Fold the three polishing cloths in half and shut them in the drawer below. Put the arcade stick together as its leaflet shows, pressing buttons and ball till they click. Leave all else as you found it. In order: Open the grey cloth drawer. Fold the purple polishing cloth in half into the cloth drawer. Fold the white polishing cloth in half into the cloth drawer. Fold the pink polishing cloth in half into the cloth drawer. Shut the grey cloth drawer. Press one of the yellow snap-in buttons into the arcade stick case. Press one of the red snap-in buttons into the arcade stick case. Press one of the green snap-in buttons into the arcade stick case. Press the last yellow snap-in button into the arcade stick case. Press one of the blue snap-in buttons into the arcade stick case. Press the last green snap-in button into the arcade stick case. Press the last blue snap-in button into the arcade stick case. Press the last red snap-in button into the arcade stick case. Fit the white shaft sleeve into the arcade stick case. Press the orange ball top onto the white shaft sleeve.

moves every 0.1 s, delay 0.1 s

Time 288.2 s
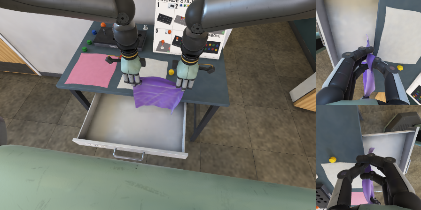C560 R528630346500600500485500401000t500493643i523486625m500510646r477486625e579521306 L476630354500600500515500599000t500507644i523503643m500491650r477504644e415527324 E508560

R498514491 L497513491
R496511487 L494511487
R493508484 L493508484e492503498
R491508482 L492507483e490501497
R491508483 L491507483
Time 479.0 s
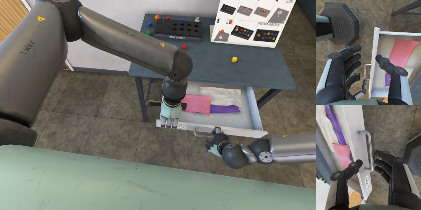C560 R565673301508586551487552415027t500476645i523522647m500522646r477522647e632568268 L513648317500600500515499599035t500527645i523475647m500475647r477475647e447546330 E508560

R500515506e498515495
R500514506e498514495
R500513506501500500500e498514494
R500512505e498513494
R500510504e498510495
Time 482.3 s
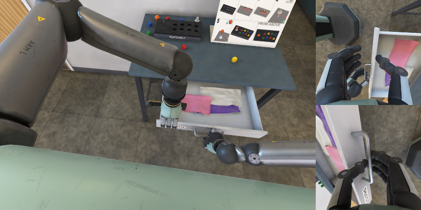C560 R565684307508585552487553416003t500492645i523512647m500513646r477513646e630579263 L513648317500600500515500599035t500527645i523475647m500475647r477475647e447546330 E508560

Rt500524486i500485494m500485494r500486495
Rt500522487i500485494r500486495
hold
Rt500517490i500486494m500486494r500487495
hold
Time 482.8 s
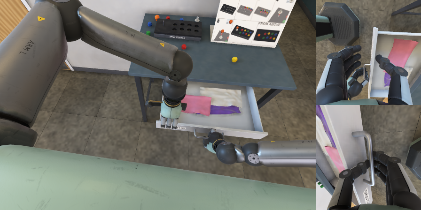C560 R565685307508585552487553416000t500498642i523509646m500510646r477510646e630579263 L513648317500600500515500599035t500527645i523475647m500475647r477475647e447546330 E508560

R498494498
R499494501501500500500e502501495
R499494504e502502493
R500494507501500500500t500515491i500485493m500485493r500487494e502502493
R501494511502500500500t500516490i500486494m500486495r500488495e501501496
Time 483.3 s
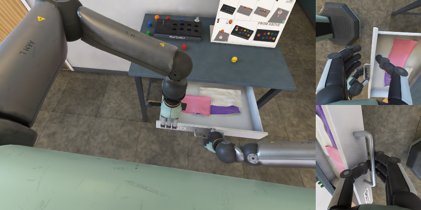C560 R565686308508585553488553416000t500501640i523509646m500511646r477510646e630581262 L513648317500600500515499599035t500527645i523475647m500475647r477475647e447546330 E508560

R501494515m500485494
R502494518502500499500
R502494520503500499500
R502494522503501500500r500488495
R503494524503501500500m500482492r500488495
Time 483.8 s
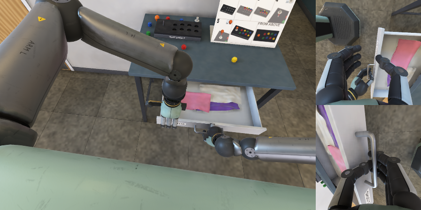C560 R566686316508582556489557418000t500504639i523508646m500514648r477508645e629582263 L513648317500600500515500599035t500527645i523475647m500475647r477475647e447547330 E508560

R503494527503500500500
R503493528503500500500
R504493529504501500500
R504494529504501499500
R504494529503500499500
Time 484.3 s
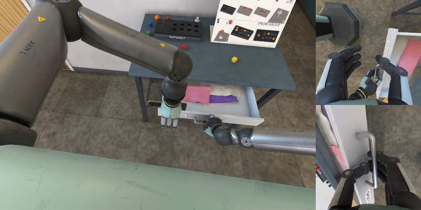C560 R568686331509579561489562422000t500505639i523506645m500514648r477507645e626582267 L513648317500600500515500599035t500527645i523475647m500475647r477475647e447547330 E508560

R504493530503500500500
R504493530503500500500
R505494529503501499500
R505494529t500511493i500490496m500482493r500491496e493497513
R505493530502500500500t500505497i500493498m500487495r500495498
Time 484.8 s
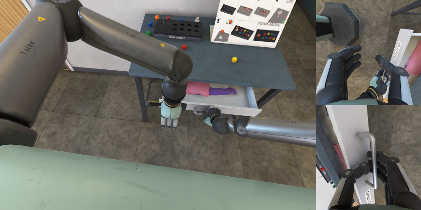C560 R570686344510576564489565425000t500505639i523505645m500514648r477506644e624583270 L513648317500600500515499599035t500527645i523475647m500475647r477475647e447547330 E508560

R505493531503500500500t500499500i500497500m500490497r500499500
R505494530t500493502i500500501m500494498r500501501
R505494528502501500500t500492503i500501500m500496499r500502501
R505495527502500500500i500498499
R504496525502500499500
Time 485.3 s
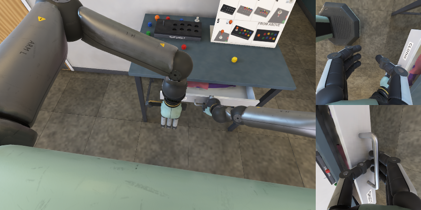C560 R572685358510573567489568428000t500498642i523511647m500513647r477512647e620583276 L513648317500600500515499599035t500527645i523475647m500475647r477475647e447546330 E508560

R504496524t500501499i500494498m500495498r500495498
R504496522502500500500t500511494i500489496m500489496r500489496
R503496519t500519488i500484493m500484493r500485494
R503496517i500484493m500484493
R503494516501501499500
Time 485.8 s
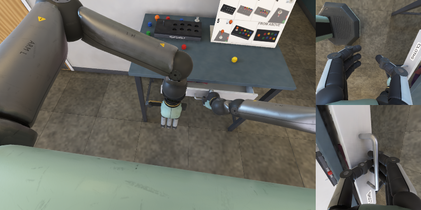C560 R574686368510572569490570429000t500503639i523506645m500512647r477507645e616584279 L513648317500600500515500599035t500527645i523475647m500475647r477475647e447546330 E508560

R502493513t500513492i500490496
R502493511501500500500t500513492m500482493
R502493508501500500500
hold
Rt500507495i500493497m500485494r500495498
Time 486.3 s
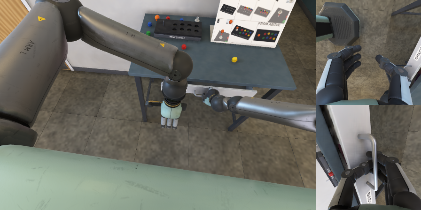C560 R575686373510571570490571430000t500505639i523504644m500514648r477505644e614585281 L513648317500600500515500599035t500527645i523475647m500475647r477475647e447546330 E508560

Rt500501499i500496499m500488496r500498500
Rt500496501i500499500m500492497r500501501
R499499499t500491504i500502502m500496499r500503502
hold
Rt500495502i500499500
Ri500499499
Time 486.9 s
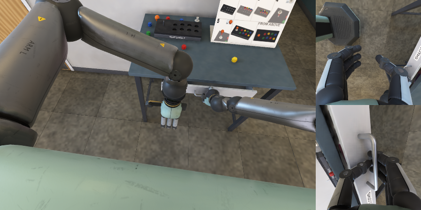C560 R575686373510570570490571430000t500498642i523507647m500512648r477508646e614585282 L513648317501600500515499599035t500527645i523475647m500475647r477475647e447546330 E508560

Ri500499499
Rt500503499i500497499m500495499r500498499
R500498502501500500500t500513494i500492497m500490496r500493497
R500498505502500499500t500521487i500488494m500485493r500488494
R500498507503500499500t500520487i500488494
R500497510504500500500t500517489
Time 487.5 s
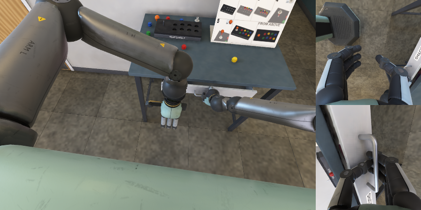C560 R575687374511569572490572432000t500503640i523501643m500513648r477502643e613586282 L513648317500600500515500599035t500527645i523475647m500475647r477475647e447546330 E508560

R500495512505500500500t500515491i500493497m500482492
R501495513505500499500r500495498
R501495512504500499500
R500495512504500499500
R500495510t500511492i500495498m500482493r500496499
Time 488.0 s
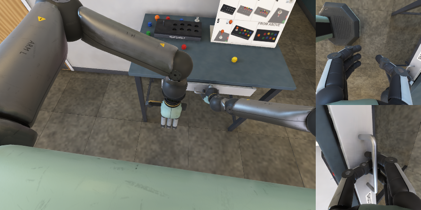C560 R575687379511564576491577437000t500505639i523500643m500514648r477501642e611587283 L513648317501600500515499599035t500527645i523475647m500475647r477475647e447546330 E508560

R500496508503500500500t500505496i500498500m500485495r500499500
Rt500499499i500501501m500489496r500503501
Rt500494502i500504502m500493498r500505502
R499496502t500492503i500506503m500495499r500507503
Ri500504502m500496499
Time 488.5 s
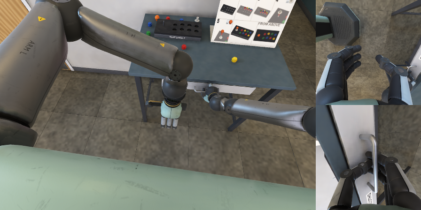C560 R576687382511561578491579439000t500500641i523503644m500513648r477504644e609588284 L513648317501600500515499599035t500527645i523475647m500475647r477475647e447546330 E508560

Rt500499501i500500501m500494498r500501501
R499497503t500509495i500494497m500488495r500494497
R500497504t500517489i500488494m500483492r500488494
Rt500515491i500489495m500484493r500491496
Rt500510494i500493497m500486494r500495498
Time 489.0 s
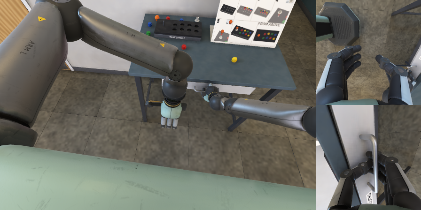C560 R576687382511562578492579439000t500504639i523502644m500513648r477502643e609588284 L513648317500600500515499599035t500527645i523475647m500475647r477475647e447546330 E508560

Rt500509495m500484494
R499496500t500510494i500496498m500483493
Rt500511494r500497499
Rt500511493i500495497m500482492
R499497499t500511492i500494497r500496498
R499497500t500506496i500497499m500485494r500499500
R499498501t500500499i500501501m500489496r500502501
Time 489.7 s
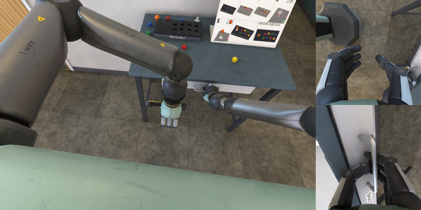C560 R576687383511561578491579439000t500505639i523500643m500514648r477501643e608588284 L513648317500600500515499599035t500527645i523475647m500475647r477475647e447546330 E508560

R499498502t500494503i500504503m500493498r500505503
Rt500491504i500505503m500495499r500507504
Rm500496499r500505503
Rt500495502r500503501
Rt500505497i500495497m500491496r500496497
